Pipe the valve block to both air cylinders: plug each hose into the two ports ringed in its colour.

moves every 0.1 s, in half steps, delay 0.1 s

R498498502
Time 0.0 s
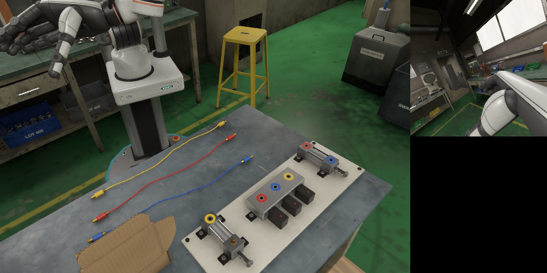C541 R397557393446545429416473547136t521485675i530648677m506649678r482650673l460647646e418505512

B500505500
R500500502 B501517500
B502532500
R508498503 B503545500
B503553499
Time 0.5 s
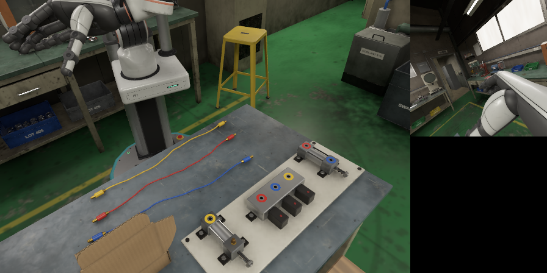C541 R406557395446545429416473547136t521485675i530648677m506649678r482650673l460647646e424505515

B503554499
B503549500
B502539500
B501525500
hold
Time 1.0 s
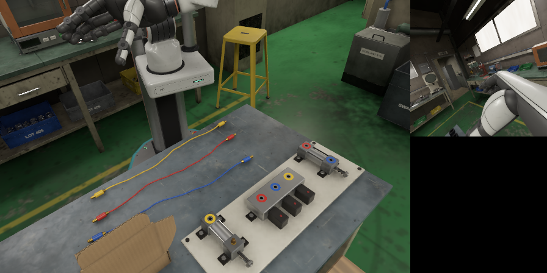C541 R432557404446545429416473547136t521484675i530648677m506649678r482650673l460647646e450505523

hold
hold
hold
hold
hold
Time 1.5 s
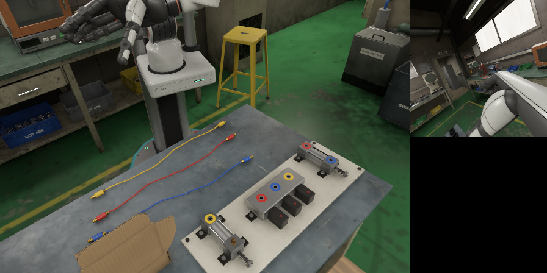C541 R432557404446545429416473547136t521484675i530648677m506649678r482650673l460647646e452505523

hold
hold
Ri499500500m500497500
Ri497500500m500473498r500485502l500497502
Ri494500500m501438479r501441491l502469509
Ri493500499m502425446r502417458l509424494
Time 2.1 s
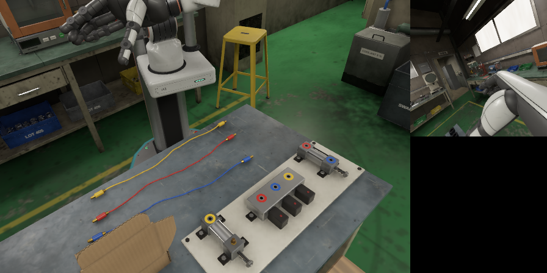C541 R432557404446545429416473547133t521485675i528648677m506629677r482638674l460644648e452505523

Rm503448440r503433425l510416454
Rm502480460r502472437l506449436
Rr501496469l501488453
Rm500499491r501500493l500502480
Ri500501500r500500497l501502492
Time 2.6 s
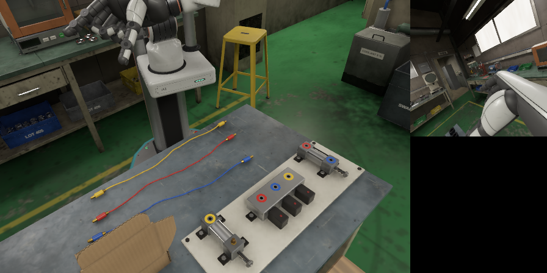C541 R432557404446545429416473547097t521484675i522643678m509562611r485557596l469554590e452505523

R502504500504496501500t500506501i500496500r500500498
R508512501508490503500t500511501i500490500
R516520500513482506500t500514501i500488500
R522526499519474509500t500513500i500489500
R529536496525466510500t500512500i500488500
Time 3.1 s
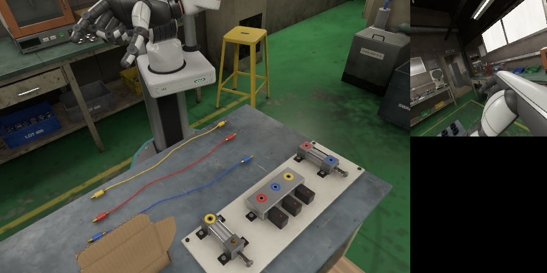C541 R435561403452549428413467536077t522498677i522631678m509562606r486557594l470556585e452504525

R533544495531460511500t500512500i500488500
R537550494534456513500t500512500i500489500
R539550494534452513500t500511500i500488493
R539548494533452511500t500509498i500488487
R539548496531450511500t500509493i501489480
